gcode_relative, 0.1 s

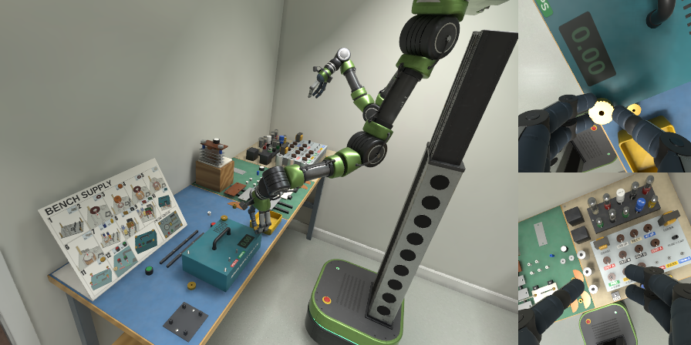R 534 -265 1243, 37 -4 -93, -26 -96 -6, 42, tips 0 -30 145, 12 29 147, -12 29 146. L 438 536 905, -1 3 -100, 87 -50 -2, 15, tips 0 15 145, 12 -17 147, -12 -17 146. Base. Camera 111 1299 1556, 36 -81 -46, -89 -45 9

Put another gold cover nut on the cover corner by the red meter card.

T1 G91 G1 X0.0 Y0.0 Z0.0 A0.0 B0.0 C0.0 S41.6
T2 G91 G1 X0.0 Y0.0 Z0.0 A0.0 B0.0 C0.0 S0.6
